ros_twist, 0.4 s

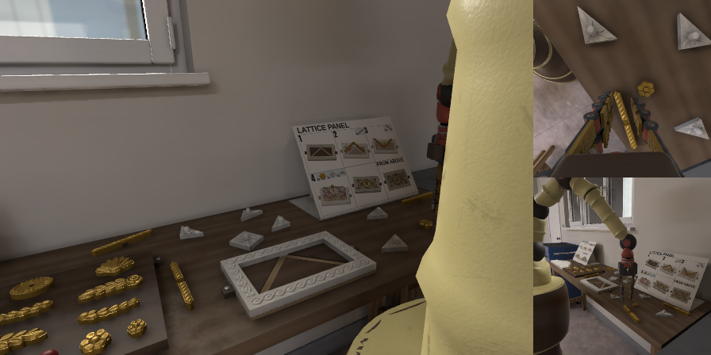R 417 -363 874, 0 1 -100, 92 -39 0, 30. Base. Camera -51 256 1160, 91 -32 -27, -35 -94 -5

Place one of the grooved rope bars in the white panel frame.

twist: {linear: {x: -0.036, y: -0.125, z: -0.029}, angular: {x: -0.01, y: -0.01, z: 0.54}}
gripper: {position: 0.030}
cmd_vel: {linear: {x: 0.000, y: 0.000}, angular: {z: 0.000}}
